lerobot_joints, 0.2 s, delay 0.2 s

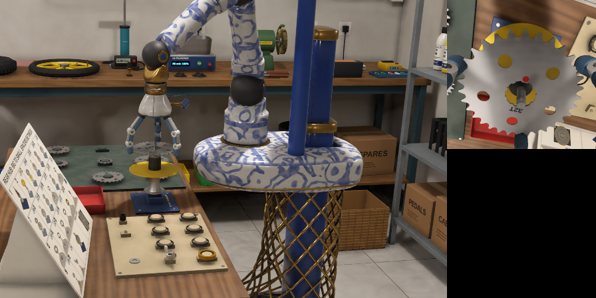R joints -66 18 -34 113 13 52 -50, 380 244 159, 0 0 -100, 24 97 0, 125, tips 0 -72 147, 61 34 147, -60 34 147. Torso joints 518. Base. Camera 602 2030 689, -22 -93 -28, -98 21 4
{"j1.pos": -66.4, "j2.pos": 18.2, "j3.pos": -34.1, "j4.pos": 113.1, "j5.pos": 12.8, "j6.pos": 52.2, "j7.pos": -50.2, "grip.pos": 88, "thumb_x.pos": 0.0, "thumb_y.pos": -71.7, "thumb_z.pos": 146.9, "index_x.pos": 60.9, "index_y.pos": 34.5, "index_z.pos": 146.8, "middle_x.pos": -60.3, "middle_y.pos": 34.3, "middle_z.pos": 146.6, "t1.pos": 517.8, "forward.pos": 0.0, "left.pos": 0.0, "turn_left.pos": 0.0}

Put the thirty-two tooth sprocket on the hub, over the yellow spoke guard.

{"j1.pos": -66.3, "j2.pos": 19.5, "j3.pos": -33.6, "j4.pos": 113.6, "j5.pos": 13.1, "j6.pos": 50.6, "j7.pos": -49.9, "grip.pos": 77, "thumb_x.pos": 0.0, "thumb_y.pos": -66.2, "thumb_z.pos": 147.8, "index_x.pos": 52.3, "index_y.pos": 30.1, "index_z.pos": 148.1, "middle_x.pos": -52.2, "middle_y.pos": 30.4, "middle_z.pos": 147.9, "t1.pos": 517.9, "forward.pos": 0.2, "left.pos": -0.2, "turn_left.pos": 0.0}
